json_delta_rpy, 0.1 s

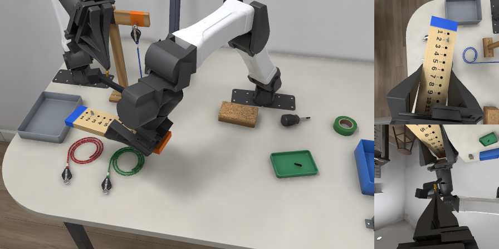R 370 -56 331, 59 69 -42, -81 54 -23, 1. L 408 -45 190, -5 -50 -86, -97 24 -8, 60. Camera 895 204 767, -66 -12 -74, -17 99 0

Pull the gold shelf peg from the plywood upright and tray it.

{"right": {"grip": 0.00}, "left": {"position": {"x": 0.3, "y": 0.3, "z": -0.4}, "rotation": {"roll": 0.2, "pitch": -0.1, "yaw": 0.0}, "grip": 0.66}}
